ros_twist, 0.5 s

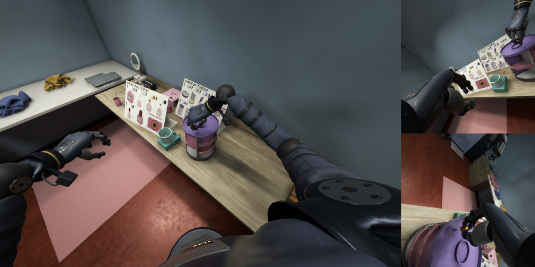R 560 -174 289, 30 -3 -95, 11 99 0, 8, tips 15 35 124, 24 58 126, 6 58 125, -10 43 56, -22 42 51. L 510 201 360, 37 -21 -90, -78 46 -43, 22, tips 15 -29 124, 24 -65 125, 6 -65 125, -10 -41 66, -21 -39 60. Base. Head -21 49. Camera 124 -27 761, 62 -24 -75, -36 -93 0

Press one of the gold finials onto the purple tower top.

right_twist: {linear: {x: -0.001, y: 0.001, z: -0.013}, angular: {x: 0.00, y: 0.00, z: 0.00}}
right_gripper: {position: 0.000}
right_thumb: {thumb_x: 0.000, thumb_y: 0.000, thumb_z: 0.000}
right_index: {index_x: 0.000, index_y: 0.000, index_z: 0.000}
right_middle: {middle_x: 0.000, middle_y: 0.000, middle_z: 0.000}
right_ring: {ring_x: 0.000, ring_y: 0.000, ring_z: 0.000}
right_little: {little_x: 0.000, little_y: 0.000, little_z: 0.000}
left_twist: {linear: {x: 0.000, y: 0.000, z: 0.000}, angular: {x: 0.00, y: 0.00, z: 0.00}}
left_gripper: {position: 0.022}
left_thumb: {thumb_x: 0.000, thumb_y: 0.000, thumb_z: 0.000}
left_index: {index_x: 0.000, index_y: 0.000, index_z: 0.000}
left_middle: {middle_x: 0.000, middle_y: 0.000, middle_z: 0.000}
left_ring: {ring_x: 0.000, ring_y: 0.000, ring_z: 0.000}
left_little: {little_x: 0.000, little_y: 0.000, little_z: 0.000}
cmd_vel: {linear: {x: 0.000, y: 0.000}, angular: {z: 0.000}}
head: {pan: 0.00, tilt: 0.00}
